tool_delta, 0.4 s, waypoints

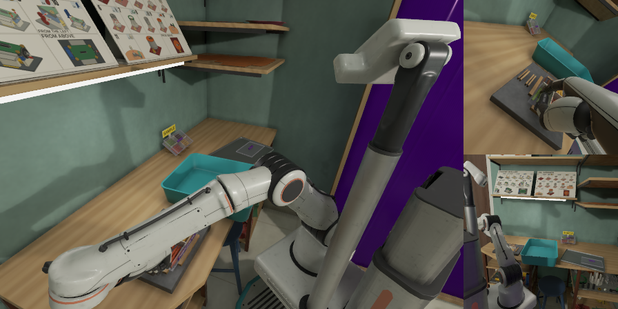R -217 614 376, 2 100 9, 27 -9 96, 0, tips 46 111 134, 41 157 171, 8 57 91, -14 54 84, -31 53 78. Base. Camera 652, 2 49 87, 100 -4 0

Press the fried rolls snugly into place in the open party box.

R500499499501500500500t500500500i499496502m500500500r500500500l500500500 B500500500
